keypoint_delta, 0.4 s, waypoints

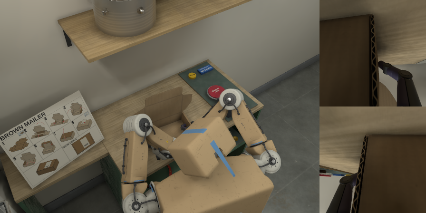R 156 1246 962, -25 62 74, -94 3 -35, 3, tips 0 -9 145, 0 10 145. L -48 1234 874, -27 60 75, -94 1 -34, 31, tips 0 20 145, 0 -27 146. Base. Camera 1269, 0 75 66, 100 0 0

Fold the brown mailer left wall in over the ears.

R502506501493494501502494504t500524486i500468480 L498500499524501508475501490t500487497i500515497 B500500500
